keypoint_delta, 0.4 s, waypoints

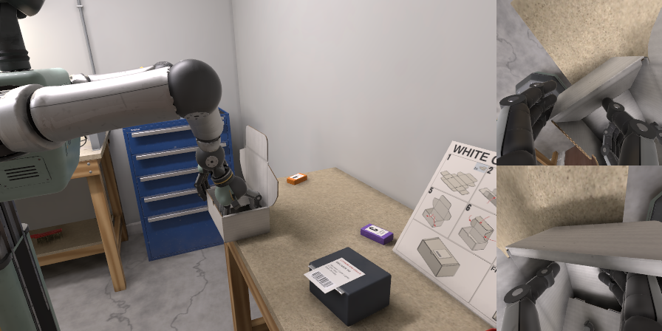R -40 473 902, 34 91 22, -89 39 -23, 59, tips 0 -40 145, 23 35 145, 0 37 147, -23 38 147. L -130 444 1026, 9 99 6, 93 -6 -36, 70, tips 0 45 145, 23 -43 147, 0 -43 146, -23 -43 146. Base. Camera 1367, -2 33 95, 100 7 0

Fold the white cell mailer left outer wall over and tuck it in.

R500518497506495506498502504t500500500i500529502m500505501r500500500 L527526489453514547456477520t500500499i500500500m500500500r500501501 B500501500
